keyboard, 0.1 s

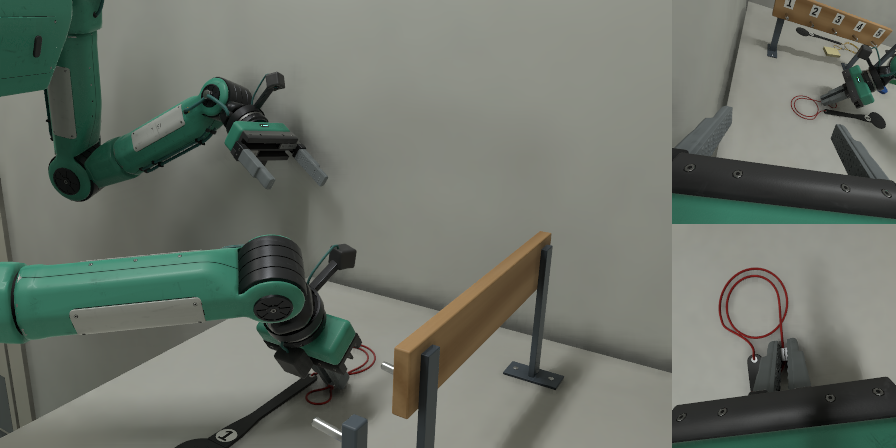R 1 443 757, 32 82 46, 82 0 -57, 8. L -64 257 1044, 60 50 -63, -66 -15 -74, 110. Camera 1258, 0 30 95, 100 -1 0

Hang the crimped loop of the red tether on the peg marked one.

R> d2 r11 w1 x8
